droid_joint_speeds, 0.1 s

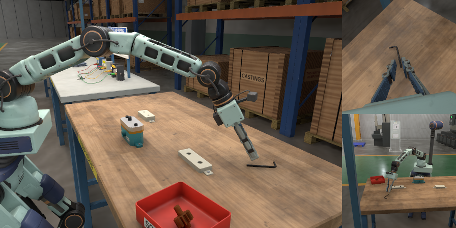R joints 22 61 -4 49 8 40 -9, 782 -314 53, 48 -17 -86, -32 -95 1, 20. Torso joints 324. Base. Camera 373 -1008 431, 20 93 -31, 98 -21 0

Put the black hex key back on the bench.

[0.00, -0.54, -0.01, 0.41, -0.02, 0.37, 0.00, 0.86, 0.000, 0.000, 0.000, 0.00]
